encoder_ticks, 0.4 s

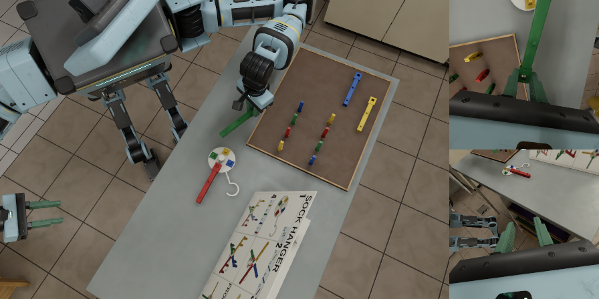R joints 61 64 -5 107 -60 88 -49, 458 -314 171, 11 81 -58, 99 -13 0, 37. L joints 126 73 -81 130 -81 98 -19, 391 319 118, 2 -2 -100, -97 -23 -2, 21. Torso joints 343. Base. Camera 846 37 1058, -36 14 -92, 43 90 -4
2747,2777,1986,3266,1361,3050,1491,37,3482,2879,1131,3524,1129,3164,1831,21,343,0,0,2048

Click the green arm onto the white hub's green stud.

2746,2777,1986,3266,1361,3049,1491,37,3464,2789,1135,3517,1116,3151,1711,0,343,0,0,2048
